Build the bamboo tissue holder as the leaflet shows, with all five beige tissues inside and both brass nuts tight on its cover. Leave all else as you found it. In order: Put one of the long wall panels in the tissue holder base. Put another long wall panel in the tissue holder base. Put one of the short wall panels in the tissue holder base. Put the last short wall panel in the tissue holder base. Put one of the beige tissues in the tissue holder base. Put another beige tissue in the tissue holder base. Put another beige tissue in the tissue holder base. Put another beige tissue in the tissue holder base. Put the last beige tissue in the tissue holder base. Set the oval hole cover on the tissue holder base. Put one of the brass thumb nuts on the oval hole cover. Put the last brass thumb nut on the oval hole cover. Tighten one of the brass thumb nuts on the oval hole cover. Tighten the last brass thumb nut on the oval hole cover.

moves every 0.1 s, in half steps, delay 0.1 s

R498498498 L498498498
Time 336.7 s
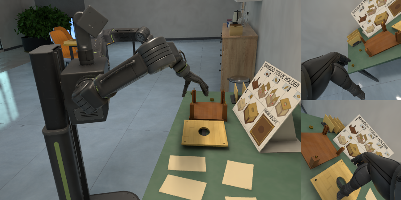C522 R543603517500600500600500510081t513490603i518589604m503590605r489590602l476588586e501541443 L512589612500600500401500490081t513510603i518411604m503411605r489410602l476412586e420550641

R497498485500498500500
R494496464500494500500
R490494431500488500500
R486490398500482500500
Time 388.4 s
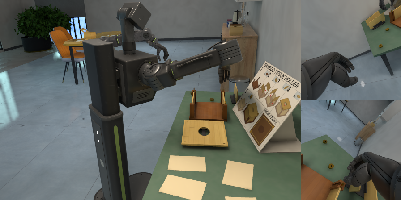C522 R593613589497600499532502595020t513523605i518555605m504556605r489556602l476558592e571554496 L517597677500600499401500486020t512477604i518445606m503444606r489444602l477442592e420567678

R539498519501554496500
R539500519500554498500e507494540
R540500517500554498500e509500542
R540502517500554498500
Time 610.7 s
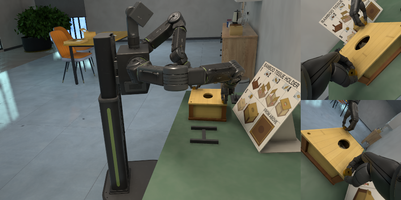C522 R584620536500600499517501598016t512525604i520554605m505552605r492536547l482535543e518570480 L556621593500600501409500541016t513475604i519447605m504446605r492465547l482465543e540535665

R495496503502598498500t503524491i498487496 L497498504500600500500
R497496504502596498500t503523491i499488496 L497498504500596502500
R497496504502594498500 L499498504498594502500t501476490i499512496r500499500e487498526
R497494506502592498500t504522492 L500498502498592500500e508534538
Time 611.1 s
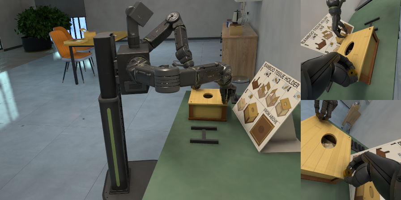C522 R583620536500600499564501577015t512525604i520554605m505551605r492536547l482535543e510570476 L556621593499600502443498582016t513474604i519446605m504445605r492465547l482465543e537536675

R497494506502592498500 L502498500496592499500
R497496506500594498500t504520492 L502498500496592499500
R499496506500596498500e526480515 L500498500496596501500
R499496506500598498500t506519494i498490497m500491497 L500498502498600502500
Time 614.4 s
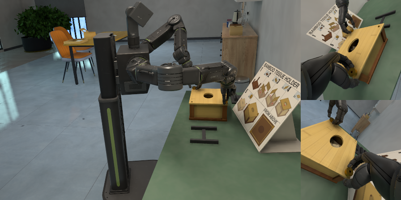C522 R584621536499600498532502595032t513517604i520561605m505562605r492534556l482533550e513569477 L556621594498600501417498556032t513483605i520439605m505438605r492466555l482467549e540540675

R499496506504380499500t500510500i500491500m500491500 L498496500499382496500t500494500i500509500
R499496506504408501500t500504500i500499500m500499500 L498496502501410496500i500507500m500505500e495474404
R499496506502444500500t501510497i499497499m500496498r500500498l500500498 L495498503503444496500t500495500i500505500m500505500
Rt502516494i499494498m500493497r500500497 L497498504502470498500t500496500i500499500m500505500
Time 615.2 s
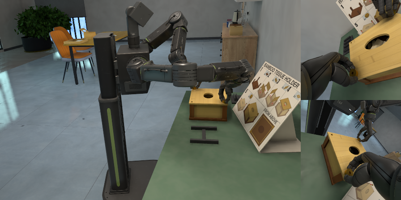C522 R584620537500600501464499593017t515527603i519556604m505556604r492533552l483533548e528569486 L556620594500600500400500490018t513476605i520446605m505445605r492466555l482467549e541534654

Rt500513496i499493499m500493498l500500499 Lt502482494i498511497m500510497l501500498
Rt500502499i499499499m500499499r500500501l500500501 L498498502r500500498l501500498
Rt500499500i499501500m500501500 Lr500500498
Rt500499500i500502500m500501500 Lr500500498l500500498
Rt500499500i500502500m500502500
Rt500498500i500502500m500503500 Lr500500498l500500498
Rt500498500i500502500
Ri500501500m500501500
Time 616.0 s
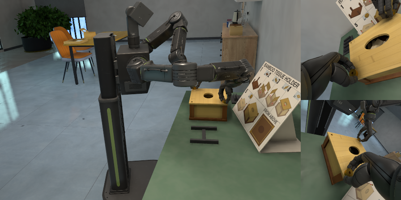C522 R584620537500600500464500593024t514523604i519559605m505560605r492533552l483533548e528569486 L556620594500600500400500490017t513475604i520446605m505446605r492467550l482467544e541534654

Rt499496500r500500501l500500501 Lr500499498l500499499
Rt499495500i500501500m500501500r500500502
Rl500500501
R499498504t499497501l500500501
R499498506i501501501m500501501r499500501l500500501
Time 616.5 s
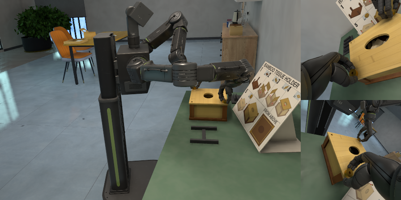C522 R584620537500600500464500593030t513518604i519560605m505561605r492533554l482533549e528569486 L556620594500600500400500490017t513475604i520446605m505446605r492466548l482466544e541534654

R501498508l500500501 Lr499499499l500499499
R501498508i500501500r500500501
hold
hold
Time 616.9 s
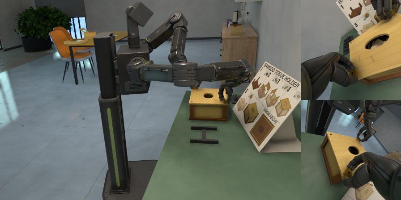C522 R584620537500600500464500593032t513517605i520561605m505562606r492533555l482533550e528569487 L556620594500600500400500490017t513475604i520446605m505446605r491465547l482465543e541534654

Rt500503500i500498500m500498500
Rt500506500i500492500m500494500
Ri500490500
Rt500505500i500495500m500494500
Ri500498500m500494500
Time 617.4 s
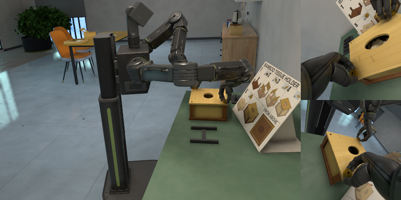C522 R584620538500600500464500593022t513522605i520555606m505557606r492533555l482533550e528569487 L556620594500600500400500490017t513475604i520446605m505446605r491465547l482465543e541534654

Rt500508498i500496499m500496499
Rt501518494i499491497m500494496r500500498l500500498
Rt503526489i498486495m500490494
R497498504t502519493i498489496m500493496r500500497l501500498
Rt503516495i498490497m500495498l501501498
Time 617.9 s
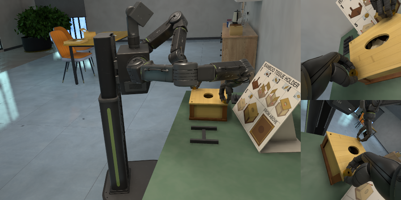C522 R585620538500600500465500593016t512525604i520554605m506552604r492533553l482533548e528569487 L556620594500600500400500490017t513475604i520447605m505446605r491465547l482465543e541534654

Rr500500498
Rr500500498l500500498
Rt503518494m499495498r500500498l500500498
Rr500500498
Rt503520493i499489496r500500498l500500498
Rt504522492i498488496m500494498l500501498
Rt504524490i498487495m500492497r499501499
R497498504500502500500 L498498502500502500500
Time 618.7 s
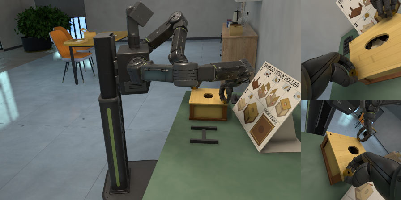C522 R585620538500600500464500593016t512524604i520554605m505552604r492533549l482534544e528569487 L556620593500600500400500490017t513475604i520447605m505446605r491465547l482465543e541534654

R497498504500524500500r500501499l500501499e487494492 L498498502500524500500
R497498504500552500500r500501499 L497498504500552500500t503483494m499510495r500499500
R498496502500578500500 L497498504500578500500e497508573
R497496504500592500500t505519494i498490497m500496498r500501499 L497500504500590500500
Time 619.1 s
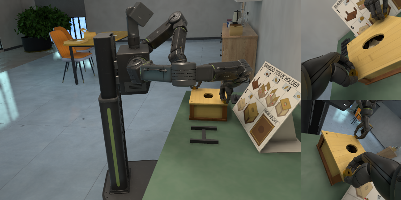C522 R584620538500600500484500599016t511524604i520553605m505552604r492535548l482535543e524568484 L556620594500600501401500511017t514476604i520447605m504446605r491465547l482465543e540535659

R497496504500596500500t506517494i498491497m500497498 L498498502498596500500t501480493i499511496
R495498503502598498500m500496498r500501499 L497498504498598500500t501477492i499513496m501510496e489516585
R497496504502598498500t508518494m500494498 L497498504498600500500t501475490i498514495m501511495
R495496503502598498500t509521493i498489497m499493498 L497498504500600500500
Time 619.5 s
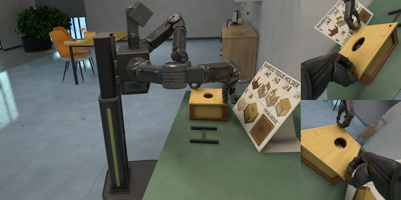C522 R584621538500600499530501596016t509524604i520553605m505553604r492535547l482535542e517568480 L556620594500600501416499554016t515475604i521447605m505447605r491464547l482465543e540537670

R497496504502598498500t510523492i498488496m499491497 L497500504500598500500t500475490i497513495
R497496504502596498500t511525491m499490496 L499498504498594500500m499512495e490504531
R497496504502584498500i498487495 L500498502496580499500e503524531
R499496504502566498500t514523491i497486495 L502498502496562499500
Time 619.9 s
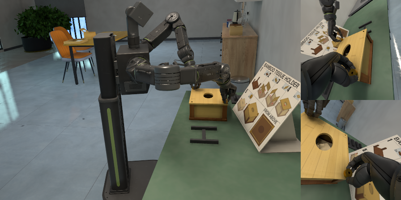C522 R584620537500600500576500565014t506526603i521553605m504553605r492536547l482535542e509568476 L556620594500600502459498591016t514475604i520447605m505446605r491464547l482465543e537537678

R499496504502550498500 L502498502498548500500
R499496504500540500500t518522491 L500498502498538500500
R500498502500496500500 L498500502500496500500e501498496
hold
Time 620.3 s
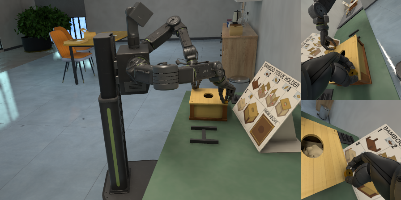C522 R584620538500600501588499547015t510525604i521552605m504554605r492536547l482535542e509568476 L556620594500600500478500598016t514475604i520447605m505446605r491464547l482465543e539542682

hold
hold
hold
Rt509518493i497490496m500492497 L498500502500498500500t500480493i498511496m500510496
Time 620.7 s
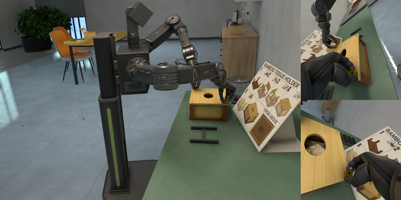C522 R584620538500600501584499555015t513525604i521552605m504554605r492536547l482535542e509568476 L556620594500600501470499596016t513475604i520447605m504446605r491464547l482465543e538540680

R498498502500498500500t503507498i499496499m500497499 L498500502500496500500t500492498i499504499m500504499
R498498502498496500500t499500500i500501500m500501500 Lt500501500i500499500m500499500
R498500500498492500500t500499500i500501500 L498500502500492500500i500499500m500499500
R498500500500480500500t501499500i500502500m500502500 L498500502500480500500t500501500i500498500m500498500
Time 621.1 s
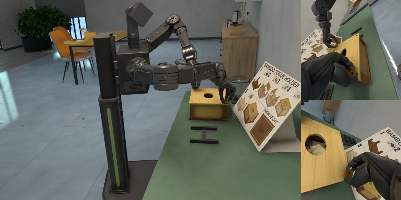C522 R584620538500600501583499556018t511524604i522553605m504555605r492536547l482535542e509568476 L556620594500600501469499595019t513477605i520446605m504445605r491464547l482465543e538540680

R500500500500464500500t501498500i500502500m500502500 L498500502500464500500t500502500i500498500m500498500
R500498500500440500500t501495500i500506500m500505500r500500501l500500501 L498500502500438500500t500505500i500495500m500495500r500500501l500500501
R500498500500418500500t500494500i499508500m501507500l500499503 L498500502500418498500t500506500i500493500m500494500r500500503l500501502
R500498502500404500500m501504500r500499504l501498503 L498498502498402498500m501495500r500501503l501502503
